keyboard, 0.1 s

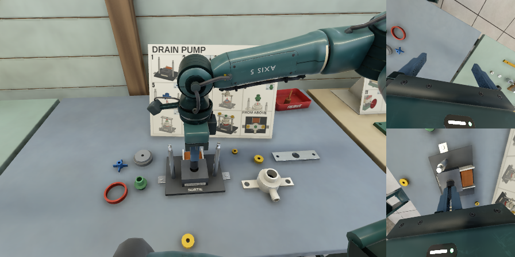R 3 361 308, 0 100 -1, -7 1 100, 6. L -436 251 180, 0 100 0, -96 0 -27, 110. Base. Head -16 42. Camera 1265, 0 67 75, 100 0 0

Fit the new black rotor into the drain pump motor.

R> x6
